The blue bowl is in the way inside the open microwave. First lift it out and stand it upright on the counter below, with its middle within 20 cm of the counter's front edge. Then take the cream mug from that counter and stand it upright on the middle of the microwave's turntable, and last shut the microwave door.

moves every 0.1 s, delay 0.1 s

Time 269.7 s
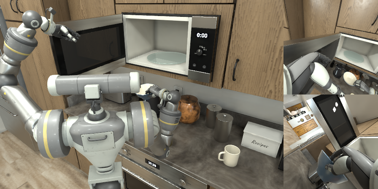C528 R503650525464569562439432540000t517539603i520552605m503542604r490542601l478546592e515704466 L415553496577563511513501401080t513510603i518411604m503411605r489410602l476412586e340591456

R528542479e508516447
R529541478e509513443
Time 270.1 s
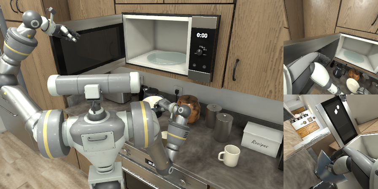C528 R517671515463569562438432539000t517539603i520552605m503542604r490542601l478546592e518712437 L415553496577563511513501401080t513510603i518411604m503411605r489410602l476412586e340591456

R529539474500506500500e508498434
R530538473500508500500r501493496l500498499e507492433
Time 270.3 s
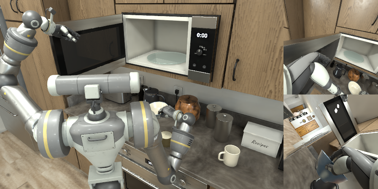C528 R521677511465569563439432541000t517539603i520552605m503542604r490542601l478546592e519712430 L415553496577563511513501401080t513510603i518411604m503411605r489410602l476412586e340591456

R529537473501511500500e502488434
R529536472501513500500e495486440
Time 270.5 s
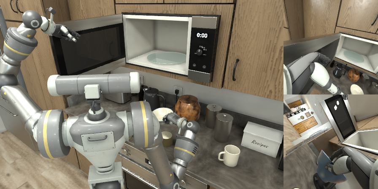C528 R528686505469569565442432545000t517539603i520552605m503542604r490542601l478546592e521710416 L415552496577563511513501401080t513510603i518411604m503411605r489410602l476412586e340591456

R530535471501515500500e483490455
R530534471501516500500
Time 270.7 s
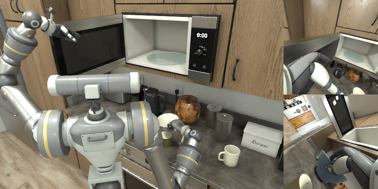C528 R535694499476569568447432550000t517539603i520552605m503542604r489542601l478546591e521707402 L415552496577563511513501401080t513510603i518411604m503411605r489410602l476412586e340591456

R530535471500516500500
R529534472500516500500r502492495
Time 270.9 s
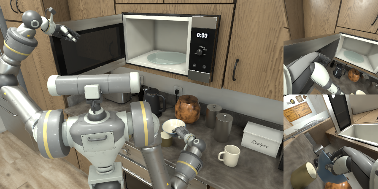C528 R542701493484569571453432556000t517539603i520552605m503542604r489542601l478546591e515706395 L415553496577563511513501401080t513510603i518411604m503411605r489410602l476412586e340591456

R527533474500515500500
R523531477501513500500e486494485
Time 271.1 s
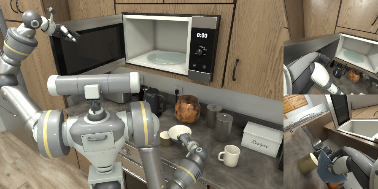C528 R549709488492569572460432562000t517539603i520552605m503542604r490542600l478546591e509706392 L415553496577563511513501401080t513510603i518411604m503411605r489410602l476412586e340591456

R516527484501509500500r500494496l499499500e497491482
R510522490500506500500e503491485
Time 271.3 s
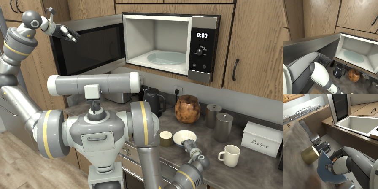C528 R554715483499569572466432565000t517539603i520552605m503542604r491542600l478546591e505705389 L415553496577563511513501401080t513510603i518411604m503411605r489410602l476412586e340591456

R505519495e505494490
R502518498i497483492m501492495r501493496e505495494
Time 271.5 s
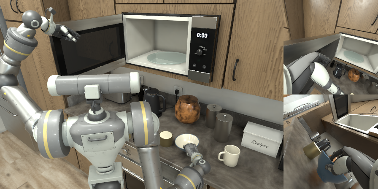C528 R555720482501569572468432566000t517539603i520552605m503542604r490542600l477546592e506703386 L415552496577563511513501401080t513510603i518411604m503411605r489410602l476412586e340591456

R500518499e502499499
R500516500
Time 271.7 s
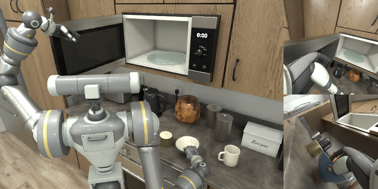C528 R556724481501569572468432566000t516539603i518553605m501542604r490542600l477546592e507702384 L415552496577563511513501401080t513510603i518411604m503411605r489410602l476412586e340591456

R500510500i500482492m503491495r501493496l500501500
hold
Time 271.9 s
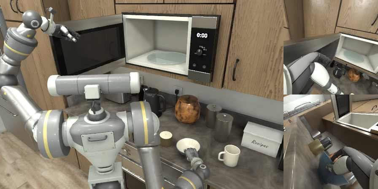C528 R556727481501569572468432566000t516539603i516553605m501542604r490541600l477545591e507703385 L415553496577563511513501401080t513510603i518411604m503411605r489410602l476412586e340591456

R499500500
Ri501481492r502493496l500499500
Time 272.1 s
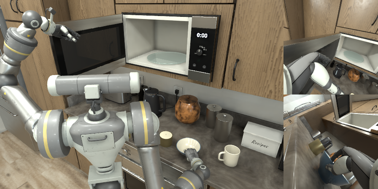C528 R556728481501569572468432566000t516539603i516553605m502542604r489540599l477546592e507703385 L415553496577563511513501401080t513510603i518411604m503411605r489410602l476412586e340591456

R500500500t498521488i501485494m502493496r502495497
Rt497508497i500495499m501498499r500499499l500499500
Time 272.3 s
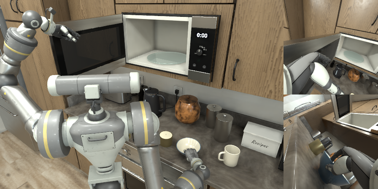C528 R556728481501569572468432566000t516539603i517553605m502541604r490540599l477546592e507703385 L415552496577563511513501401080t513510603i518411604m503411605r489410602l476412586e340591456

R500499499t499500500i499500500m500501500r499501500l500501500
Rt499499500i499501500l500502500
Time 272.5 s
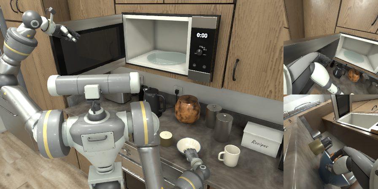C528 R556728481501569572468432566000t517539603i516553605m502542604r490540599l477545592e507703385 L415553496577563511513501401080t513510603i518411604m503411605r489410602l476412586e340591456

Rt499499500m499501500r499502500l500503500
Rt499499500i500500499m500501500
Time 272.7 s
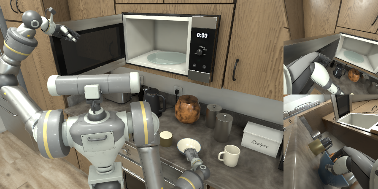C528 R556728481501569572468432566000t517538603i515555605m501543604r489541599l477547592e507703385 L415553496577563511513501401080t513510603i518411604m503411605r489410602l476412586e340591456

Rt499496500i500502500m499503500r499503500l500504500
Rt497488500i501507500m499509500r500509501l499508500
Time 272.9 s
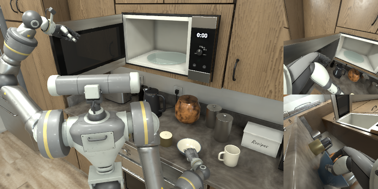C528 R556728481501569572468432566000t517537603i515556605m501544604r489543599l477549592e507703385 L415553496577563511513501401080t513510603i518411604m503411605r489410602l476412586e340591456

Rt496481500i501512500m501512500r499514502l500509500
Rt496481501i502515500m501514501r500516502l500510500
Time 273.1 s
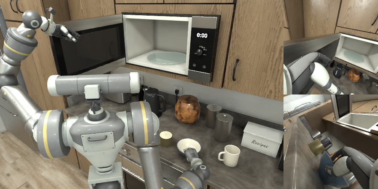C528 R556728481501569572468432566010t516532603i516559605m501548604r489547600l476553592e507703385 L415553496577563511513501401080t513510603i518411604m503411605r489410602l476412586e340591456

Rt498488501i502508500m501511501r501511502l500509500
Rt499495501i501502500m502507501r501507501l500507500
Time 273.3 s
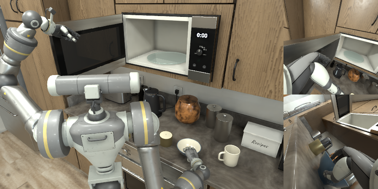C528 R556728481501569572468432566031t513520604i517569605m502557605r488557601l477559592e507703385 L415553496577563511513501401080t513510603i518411604m503411605r489410602l476412586e340591456

R500498499r501504501
R500488492t500499500m501502500l500502500
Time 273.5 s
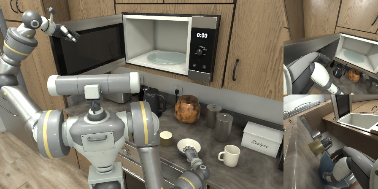C528 R556728481501569572468432566036t513517604i517570605m503561605r489561602l477563592e507703385 L415553496577563511513501401080t513510603i518411604m503411605r489410602l476412586e340591456

R501478485500501501500t500498500i500501500m500503500r500503500l500503500e502487481
R509472479501502505500t500494500i500504500m500506500r500506500l500505500e507484478
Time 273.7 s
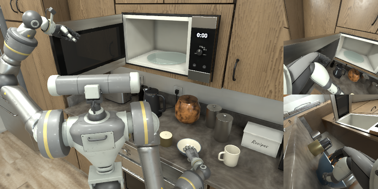C528 R556724479501569572468432566036t513517604i517569605m503562605r489562602l477564592e507702384 L415553496577563511513501401080t513510603i518411604m503411605r489410602l476412586e340591456

R518471478501503510500t500491500i500508500m500509500r500509500l501507500
R526479483501505514500t500489500i500510500m500511500r500511500l501508500
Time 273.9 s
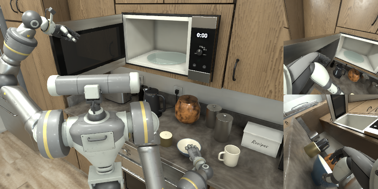C528 R558718474499569573473430566042t513514604i517571605m503565605r489566602l477567592e508698379 L415553496577563511513501401080t513510603i518411604m503411605r489410602l476412586e340591456

R531489489502506516500t500488500i500511500m500511500r500511500l501509499
R534494492501506517500t500488500i500511500m500511500r500511500l500509498
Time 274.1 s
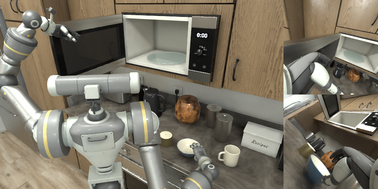C528 R564714471495568573484427567056t513507604i517578605m503572605r489573602l477573592e511696377 L415553496577563511513501401080t513510603i518411604m503411605r489410602l476412586e340591456

R534495493500506518500t500488500m500511500r500510500l500509496
R534496492500506518500t500489499i500506499m500512500r500509500l500508496
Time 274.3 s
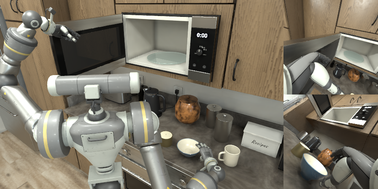C528 R571713469489567574496426567070t513500605i517586605m503579606r489579602l477579590e515696378 L415553496577563511513501401080t513510603i518411604m503411605r489410602l476412586e340591456

R533496492499505518500t500492498r500509500l500507497e524491501
R533495493498505517500e525488500
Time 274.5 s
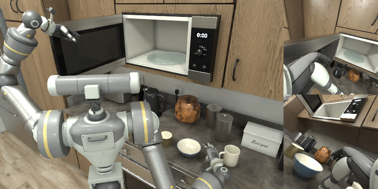C528 R580712467481565574512427567081t513492604i517589604m503588606r489586603l478583589e523694379 L415552496577563511513501401080t513510603i518411604m503411605r489410602l476412586e340591456

R533495493497506517500l499505497e525488501
R533496492497506517500t500499500e524488501
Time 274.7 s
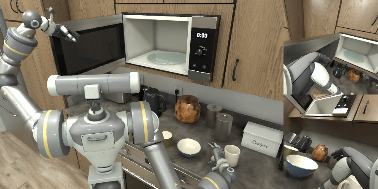C528 R585711466477564573521429568081t513490603i517589604m503589606r489590602l477586587e526692379 L415552496577563511513501401080t513510603i518411604m503411605r489410602l476412586e340591456

R533496493497506517500m500501500l499502499e524486501
R533496493496506517500l499500500
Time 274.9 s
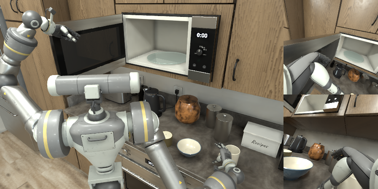C528 R592710465472562573533435568081t513489603i517589604m503589606r489590602l477587586e531690379 L415553496577563511513501401080t513510603i518411604m503411605r489410602l476412586e340591456

R534496493495507517500
R534496493495507516500l501500500e522489508
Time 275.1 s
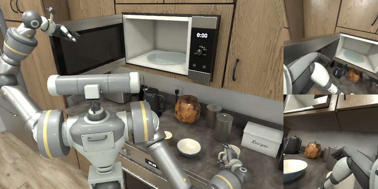C528 R599709463468561572544442569081t513490603i517589604m503590606r489590602l476587586e537686380 L415552496577563511513501401080t513510603i518411604m503411605r489410602l476412586e340591456

R534496493494506516500l501500500e522490510
R534496494494506516500e524486510
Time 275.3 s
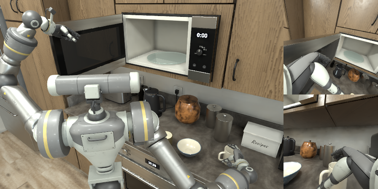C528 R607708462464560572554451568081t513490603i517589604m503590606r489590602l476588586e541684381 L415552496577563511513501401080t513510603i518411604m503411605r489410602l476412586e340591456

R533496493494507516500l499500500e524485510
R533496493493507516500l499501500e523486514
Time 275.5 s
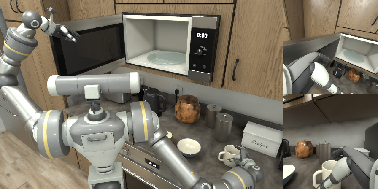C528 R616707460459558570564464567081t513490603i517589604m503590606r489590602l477587586e549679385 L415552496577563511513501401080t513510603i518411604m503411605r489410602l476412586e340591456

R534496493492506516500
R534496494492506515500
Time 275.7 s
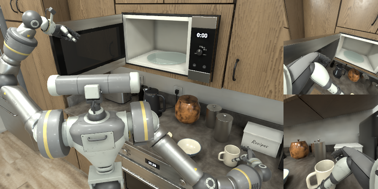C528 R621706459456557569570473566081t513490603i517589604m503590606r489590602l476588586e552678387 L415552496577563511513501401080t513510603i518411604m503411605r489410602l476412586e340591456

R533497494492506515500
R529498494493506514500
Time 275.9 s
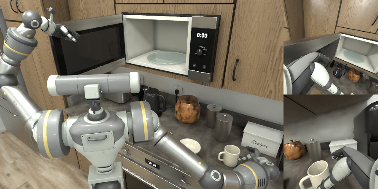C528 R628705458453556568575485565081t513490603i517589604m503590606r489590602l476587586e558673391 L415553496577563511513501401080t513510603i518411604m503411605r489410602l476412586e340591456

R524497495494505511500
R514498497496503506500
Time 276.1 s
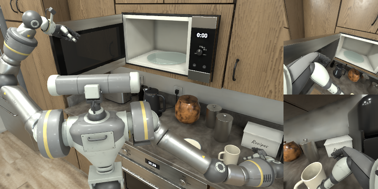C528 R635705456449554567579498561081t513490603i517589604m503590606r489590602l476587586e565667398 L415553496577563511513501401080t513510603i518411604m503411605r489410602l476412586e340591456

hold
hold
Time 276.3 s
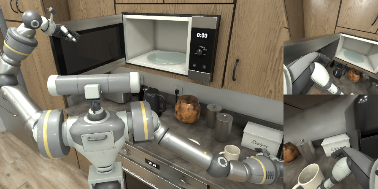C528 R637704456449554567580500561081t513490603i517589604m503590606r489590602l476587586e566666400 L415553496577563511513501401080t513510603i518411604m503411605r489410602l476412586e340591456

hold
hold
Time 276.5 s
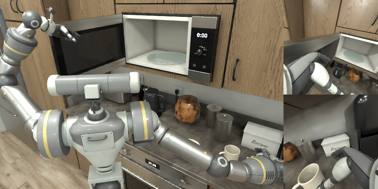C528 R636704456449555567579500561081t513490603i517589604m503590606r489590602l476587586e566666400 L415553496577563511513501401080t513510603i518411604m503411605r489410602l476412586e340591456

Rt500497499i500503499m500501499
Rt500490496i500511495m500507496r500504498l500502499
Rt500484490i500514491m500514491r500510494l499508495
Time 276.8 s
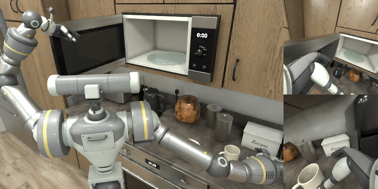C528 R636704456449555567579500561081t513487602i518593603m503591604r489590602l476587586e566666399 L415553496577563511513501401080t513510603i518411604m503411605r489410602l476412586e340591456

Rt499483488i500517488m500514490r500518488l499511491
Ri500512490m500514489r501514490l498516485
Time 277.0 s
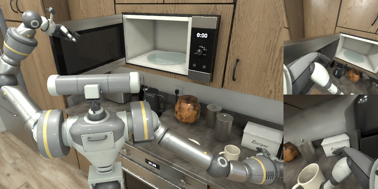C528 R636704456449555567579500561081t513478598i517600599m503599600r489596599l476591584e566666399 L415552496577563511513501401080t513510603i518411604m503411605r489410602l476412586e340591456

Rt498494494i500509492m500510493
Rt499497497i500506494r500506495l499508491
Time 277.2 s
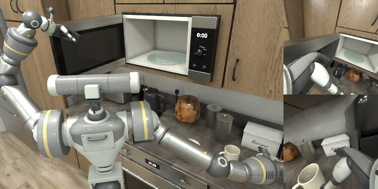C528 R636704456449555567579500561081t512471591i517608594m503607594r490606592l475600576e566666399 L415553496577563511513501401080t513510603i518411604m503411605r489410602l476412586e340591456

Ri500502497l499503496
R499501501t501501501i500493505m501497502r500498502l501498503
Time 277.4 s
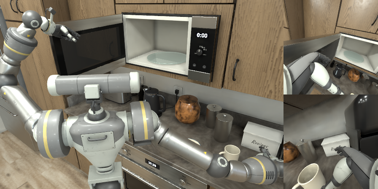C528 R636704456449555567579500561081t511469590i517611590m503611591r490609590l475604572e566666399 L415553496577563511513501401080t513510603i518411604m503411605r489410602l476412586e340591456

R495506507500499500500t501504504i500488508m501493505r500492506l501495505
R489511514t501508506i500487509m500490507r500489508l502495505
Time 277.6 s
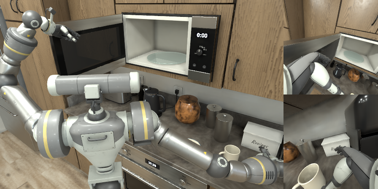C528 R635705457449555566579500561081t512470591i517605594m504608593r490607591l475602574e566666399 L415552496577563511513501401080t513510603i518411604m503411605r489410602l476412586e340591456

R482518521500499500500t501510507i500494504m500489507r500494504l501496504
R477522525500498500500t500509506i500495503m500495503r500495504l501497503
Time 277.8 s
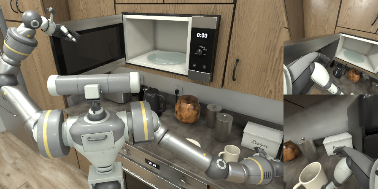C528 R632709462448555566579500562081t512476595i517598599m503601598r490601596l476598577e564670398 L415553496577563511513501401080t513510603i518411604m503411605r489410602l476412586e340591456

R477522525t500507504m500495503r500496502l500497503e491514497
R481519523500499500500t500500501i500497502m500500501r500497502l500497503
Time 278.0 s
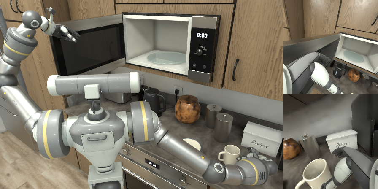C528 R628713466447555565578500563081t513480598i517597599m503599599r490600597l476597578e562672398 L415553496577563511513501401080t513510603i518411604m503411605r489410602l476412586e340591456

R484517519t500507503i500491504m500495502
R486514517t500497498i500499501m500499501r500498502l500498502
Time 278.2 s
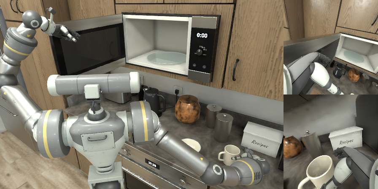C528 R624716471447555565577500563081t513481599i517596600m503598600r490597598l476596580e561674398 L415552496577563511513501401080t513510603i518411604m503411605r489410602l476412586e340591456

R488512515t500501500i500497502m500495503r500495503l500496503
R491510513t500501501i500498502r500495503l500495504
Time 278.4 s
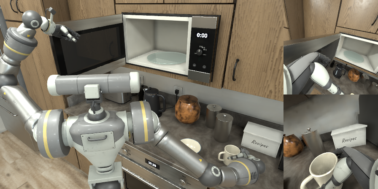C528 R621719474447555565578500563081t513483599i517592602m503596601r490597599l476594581e559676398 L415553496577563511513501401080t513510603i518411604m503411605r489410602l476412586e340591456

R494506507t500502502m500496503r500494503l500493505
R498503502t500503502i501500500m500495503r500494502l500494504
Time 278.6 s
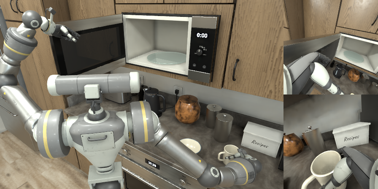C528 R619721477447555565578500563081t513483600i517593603m503594603r490593601l476591584e558678399 L415553496577563511513501401080t513510603i518411604m503411605r489410602l476412586e340591456

Rt500504502i500501499m500495502r500494501l500495503
Rt500507503m500494501r500495500l500497502
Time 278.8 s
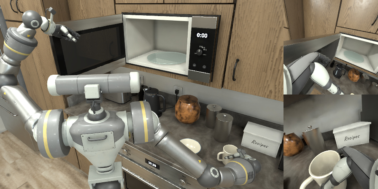C528 R619722477447555565578500563081t513484601i518591603m504591605r490589602l476587586e558678399 L415553496577563511513501401080t513510603i518411604m503411605r489410602l476412586e340591456

Rt500507503m500495500r500495500l500497502
Rt500501501m500495500r500495500
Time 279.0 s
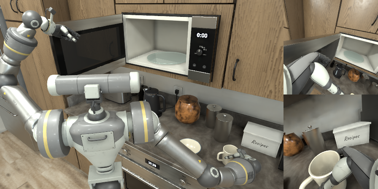C528 R619722477447555565578500563081t512486602i517591603m504588605r490586602l476585587e558678399 L415553496577563511513501401080t513510603i518411604m503411605r489410602l476412586e340591456

Rm500495500r500495500l500497502
Rm500495500r500495500l500497501
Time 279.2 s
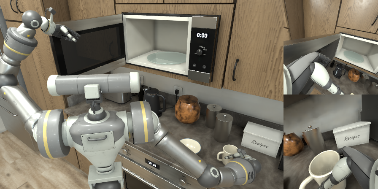C528 R619722476447555565577500563081t512486602i517592603m504585605r490583602l476584588e558678399 L415553496577563511513501401080t513510603i518411604m503411605r489410602l476412586e340591456

Rm500495500r500495500l500496502
Rt501519505i500491503m500497500r499500500l500501500
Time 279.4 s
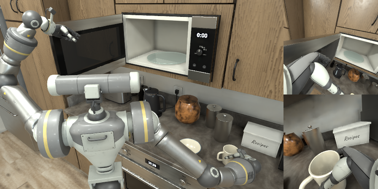C528 R619722476447555565577500563081t512484601i517591603m504583605r490581602l477580590e558678399 L415553496577563511513501401080t513510603i518411604m503411605r489410602l476412586e340591456

Rt501536506i500483505m500493501
Rt501549503i500476505m500489500r500501500
